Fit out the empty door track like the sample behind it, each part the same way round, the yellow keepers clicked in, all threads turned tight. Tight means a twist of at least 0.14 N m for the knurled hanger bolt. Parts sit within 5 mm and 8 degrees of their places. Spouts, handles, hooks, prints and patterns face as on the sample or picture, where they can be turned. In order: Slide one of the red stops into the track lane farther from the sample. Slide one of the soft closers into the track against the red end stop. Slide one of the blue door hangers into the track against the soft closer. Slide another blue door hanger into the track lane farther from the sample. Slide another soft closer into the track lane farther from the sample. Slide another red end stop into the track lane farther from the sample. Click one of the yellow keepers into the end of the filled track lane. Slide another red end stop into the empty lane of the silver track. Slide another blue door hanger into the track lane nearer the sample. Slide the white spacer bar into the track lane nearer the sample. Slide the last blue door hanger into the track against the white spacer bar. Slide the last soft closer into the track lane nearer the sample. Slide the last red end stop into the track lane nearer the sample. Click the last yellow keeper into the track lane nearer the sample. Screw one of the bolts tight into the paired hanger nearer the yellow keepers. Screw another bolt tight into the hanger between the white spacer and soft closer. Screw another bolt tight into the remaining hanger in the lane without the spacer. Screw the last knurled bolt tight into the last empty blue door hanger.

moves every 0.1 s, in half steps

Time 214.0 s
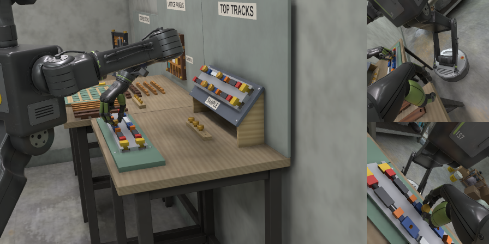C517 R433614652500600500412500452016t514531623i524562625m506562625r490540560l479540554e485545607 L360615725499600499479501598030t515476624i524431625m506430625r490460566l479461560e298560711

R500498498500608502500t503517495i498491498m500491497r500501497l500501498e534488409
R501500496500608500500t503513496i498493498m500493497l500501498
R499500496500606500500t502508498i499496499m500496499e517474416
R500498498500594500500t501503499i500499499m500499499r500499501l500499500
R500498498500570500500t500500499i500501500m500501500l500499501
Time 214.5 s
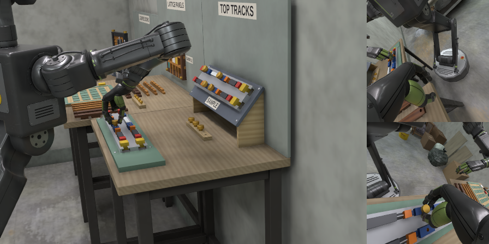C517 R433614652500600500407500538018t514530624i524562625m506562625r491540557l478540552e491539585 L360615725499600499479501598030t515476624i524431625m506430625r490460566l479461560e298560711

R500500498502510500500t500498500i500503500m500503500e504510489
R500498498502452500500t500496500i500505500m500505500
R502500500500416500500t501495501i500506500m500506500r500500503l500500503
R500498500500398500500e487532581
R498498498500392500500t501498500i499502500m500502500r500500503e476516591
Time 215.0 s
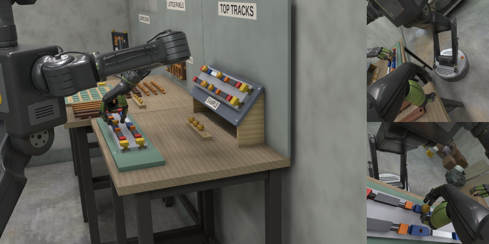C517 R434614652500600500401500485031t515524624i524569625m506570625r491540561l478540556e490546593 L361615725499600499479501598030t515476624i524431625m506430625r490460566l479461560e298560712

R497498496500390500500r500500502l500500502
R497498496500392500500r500500502e462504589
R500498498500392500500r500500502l501500502
R502498498500392498500r500500502e452490579
R502500498500392498500t500503500i500496500m500496500r499501503l501500502e450482569
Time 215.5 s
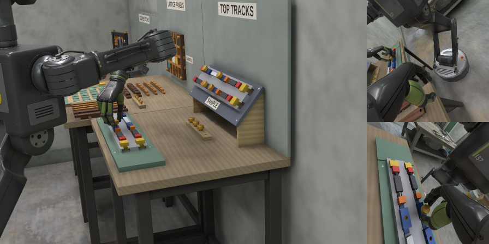C517 R433614652499600500463500407031t515524624i523569625m506569625r491540564l479539558e480547616 L360615725499600499479501598030t515476624i524431625m506430625r490460566l479461560e298560711

R500498498502392500500
R499498496500394500500t500503500i500496500m500496500e462488543
R501498496500406500500t500503500i500496500m500496500
R502500498500430500500
R500500498500488500500t500503500e495498505
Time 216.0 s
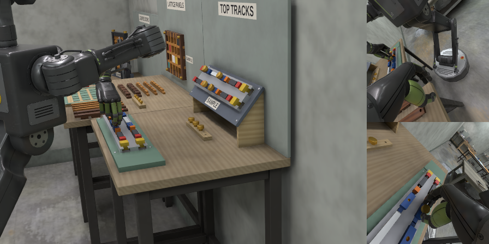C517 R433614652499600499541500409021t515528624i524564625m506563625r490540566l479539559e471544626 L360615725499600499479501598030t515476624i524431625m506430625r490460566l479461560e298560711

R500498498500550498500t500499500m501500500
R502498498500586500500t501511497i499494498m500494498r500500499l500500499e521506478
R502500498502602500500t503524492i498488496m499488495r500500497l500500497
R502500498502608500500t504533487i498484494m499484493e539510453
R499498496500608500500t505531487r500500497
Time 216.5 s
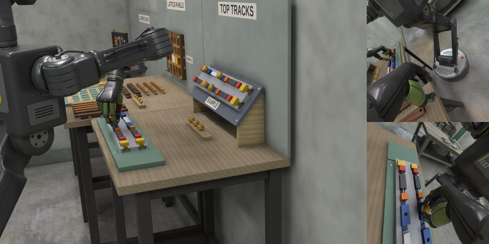C517 R433614652500600500457500410016t514531623i524562625m506562625r490540563l479540557e478545618 L360615725499600499479501598030t515476624i524431625m506430625r490460566l479461560e298560712

R499498496500608500500i497483494m500485493r500500497l501501498e544504432
R499498496500608502500t504526490i497486495m500486494l501501498
R499498496502608502500t503522492i498488496m499489495r500500497l501501498e541492412
R499500496502608500500t503516495i499490497m499491497l500500498
R499500496500608500500t502511497i499493498m499494498r500501497l500500498e526482411
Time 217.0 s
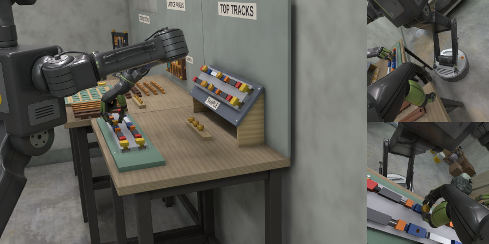C517 R433614652501600500400501491016t515530624i524562625m506562625r490540559l479541554e489545597 L360615725499600499479501598030t515476624i524431625m506430625r490460566l479461560e298560711

R500498498500606502500t502508498i498495499m500496499l500500498
R500500498500594502500t502506499i499496499m500497499r500501498l500501498e506466436
R500498498502576500500t502505499i499497499r500501499
R500498498502544500500t502506499r500502499e498480476
Rt502507498i499496499
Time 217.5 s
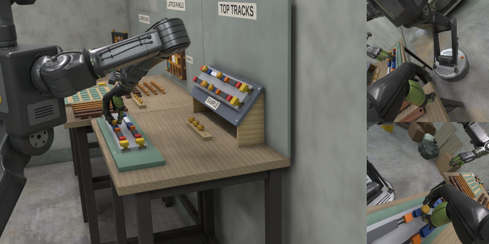C517 R433614652500600500416500554018t515529624i524562625m506562625r490542557l478542551e491537582 L360615725499600499479501598030t515476624i524431625m506430625r490460566l479461560e298560712

Rt502508498
R500498498500500500500t502510498i499495499m500496499
Rt502511497i499494498m500495498r500500499
Rt502512497
R499500496500494500500t502508498i499496499m500496498
R500500498500468500500t501503500i500499500m500499500
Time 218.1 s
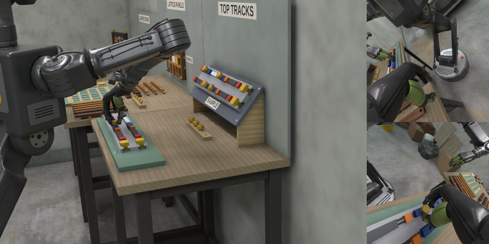C517 R433614652500600500415500553018t515529624i524562625m506561625r490543556l478542551e491537582 L360615725499600499479501598030t515476624i524431625m506430625r490460566l479461560e298560712

R500500498500438500500t500499500i500501500m500501500r500500501
R500500498500414500500t499497500i500503500m500504500e497536557
R502500498500398500500t499495500i500505500m500506500
R500498498500392500500t499495500i500506500m500507500r500498503l500500503e478520589
R497498496500390500500t499498500i500504500m500504500r500497504l500499503
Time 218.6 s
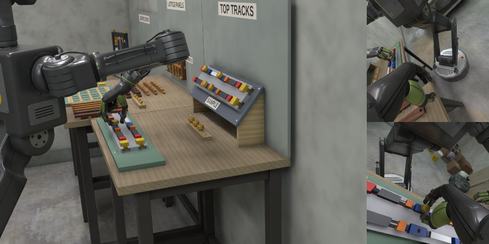C517 R433614652500600500403500474028t515524624i524568626m506568625r490542558l478541552e489546598 L361615725499600499479501598030t515476624i524431625m506430625r490460566l479461560e298560712

R497498496500392500500r500498506l501497504e460504592
R500500498500394500500r500500505l501498504
R502498498500392498500l500499504e454496576
R501498496502392498500t500506500i500494500m500495500r500500503l500500504
R502498498502392500500t500505500l500500502e456490556
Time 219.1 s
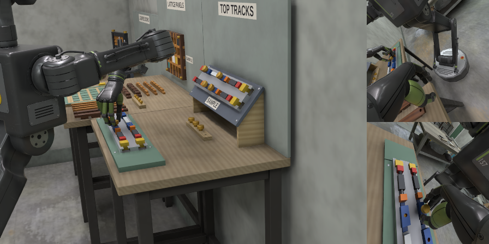C517 R433614652500600500472500404028t515525624i524569626m506568625r490540565l478539559e478547619 L360615725499600499479501598030t515476624i524431625m506430625r490460566l479461560e298560711

R502498498500394500500t500505500i500494500m500495500
R502498498500406498500t500504499i499497499m500498499e471488531
R499498496500428500500t502516495i499492497m500493497r500501498l500500498
R499498496500488500500t503528489i498486495m500488494r500500497l501500497
R500498498500548500500t503532486i498484494m500486493e511506490
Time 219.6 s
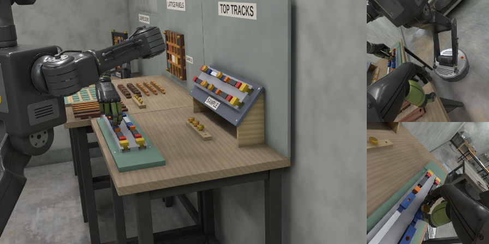C517 R433614652500600500538500408017t516531624i524563625m506563624r490541564l479539558e472545626 L360615725499600499479501598030t515476624i524431625m506430625r490460566l479461560e298560711

R502498498500586500500i497483494m499485494r500500497l501501497
R501498496500604500500t503530487i497484494r500500497e533510464
R501498496500608500500t503528489i497485495m499486495l500500498
R499498496500608500500t503523491i498488496m501490495r500500497l500500498e541506443
R499498496500608500500t503518494i498491497m501492497l500500498
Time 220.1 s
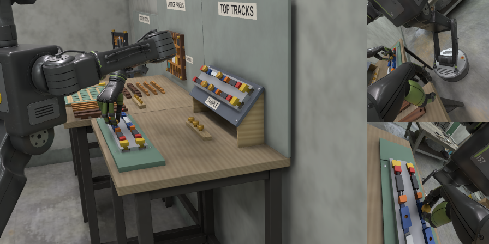C517 R433614652500600500457500410015t514532624i524562625m505563625r491540561l479540554e481547615 L361615725499600499479501598030t515476624i524431625m506430625r490460566l479461560e298560711

R500498498500608500500t503513496i498494498m501495498r499501497l500501498e542498422
R500500498502608500500t502509498i498496499m500496499l500501498
R500500498502608500500t502506499i499496499m500497499e534488409
R499498496500608500500t502507498r500501499l500501499
R500500498500606500500t502507498i499497499e517476418
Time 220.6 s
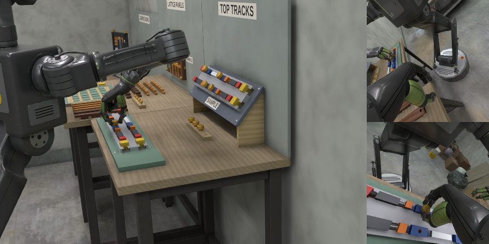C517 R433614652501600500400501501018t514530624i524562625m506563625r490541557l478541551e490545592 L360615725499600499479501598030t515476624i524431625m506430625r490460566l479461560e298560711

R500500498500594502500t501503500i500499500m500499500
R500498498502570502500t500499500i500501500m500501500r500499501l500499501e499466458
R500498498500512500500t500497500i500504500m500504500
R500500498500452500500t500496500i500505500m500505500
R500500500500414500500e497536557
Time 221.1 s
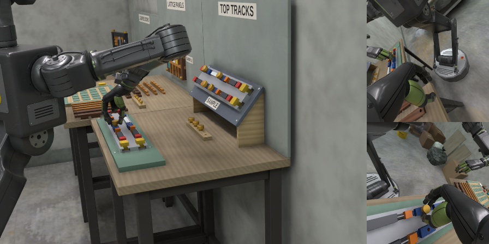C517 R433614652500600500406500533025t514527624i524566625m506567625r490540558l478540552e492542585 L360615725499600499479501598030t515476624i524431625m506430625r490460566l479461560e298560712

R500498500500398500500t500497500i500503500r500500502l501500502
R498496498500394500500t501498500l501499504e476518591
R498498498500392500500t501499500r500501504l500499503
R500498498500390500500r500500504e462506589
R499500496500392500500r500500504l500500502
